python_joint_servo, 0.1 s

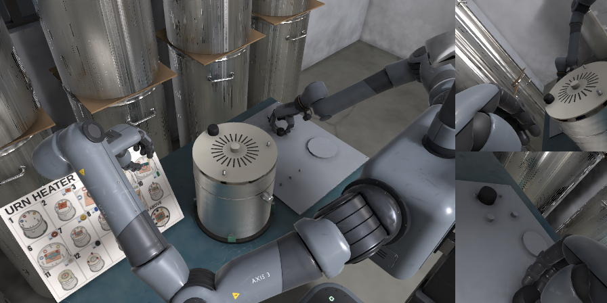R joints 59 69 -94 94 48 -19 45, 617 -266 22, 0 0 -100, 91 41 0, 23, tips 17 26 123, 25 66 125, 6 67 124, -13 40 59. L joints 26 63 17 92 115 -99 -47, 523 367 373, 10 -33 -94, -26 90 -35, 20, tips 17 -29 123, 25 -65 125, 6 -65 124, -14 -66 121. Torso joints 622. Base. Camera -51 625 991, 52 -48 -70, -67 -74 0
right.servo_j([1.027, 1.199, -1.645, 1.642, 0.834, -0.324, 0.793])
right.gripper.move(0.023)
right.move_thumb(0.017, 0.026, 0.123)
right.move_index(0.025, 0.066, 0.125)
right.move_middle(0.006, 0.067, 0.124)
right.move_ring(-0.013, 0.040, 0.059)
left.servo_j([0.454, 1.095, 0.294, 1.606, 2.012, -1.732, -0.824])
left.gripper.move(0.020)
left.move_thumb(0.017, -0.029, 0.123)
left.move_index(0.025, -0.065, 0.125)
left.move_middle(0.006, -0.065, 0.124)
left.move_ring(-0.014, -0.066, 0.121)
torso.move(0.622)
base.move(0.000, 0.000, 0.000)

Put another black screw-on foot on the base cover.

right.servo_j([1.066, 1.240, -1.651, 1.697, 0.872, -0.350, 0.776])
right.gripper.move(0.009)
right.move_thumb(0.019, 0.042, 0.120)
right.move_index(0.024, 0.057, 0.123)
right.move_middle(0.006, 0.059, 0.122)
right.move_ring(-0.013, 0.041, 0.057)
left.servo_j([0.452, 1.095, 0.296, 1.607, 2.013, -1.732, -0.824])
left.move_thumb(0.017, -0.028, 0.124)
left.move_ring(-0.015, -0.065, 0.121)
